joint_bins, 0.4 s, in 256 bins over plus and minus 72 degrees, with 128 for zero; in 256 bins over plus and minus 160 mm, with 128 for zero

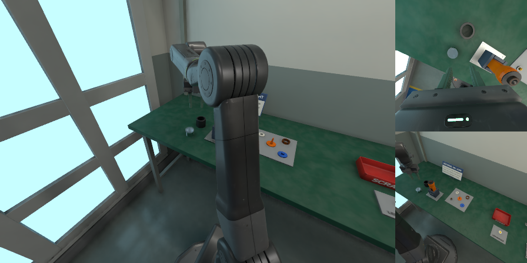R joints -53 32 53 0 95 -162, 446 399 184, 0 0 -100, 57 -82 0, 42. Torso joints 256. Base. Camera -96 48 512, 67 43 -60, 54 -84 0

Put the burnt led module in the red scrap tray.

141 120 129 128 135 121 96 128 128 128 128
